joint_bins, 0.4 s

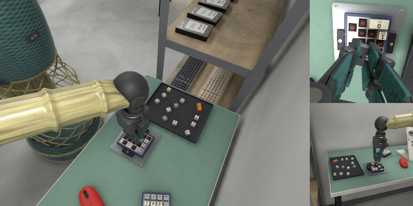R joints 112 42 64 103 104 76 -106, 750 -186 86, -1 0 -100, 33 94 0, 14. Torso joints 541. Camera 905 -425 658, -21 55 -81, 92 39 3

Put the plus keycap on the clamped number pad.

122 133 130 128 123 129 86 0 128
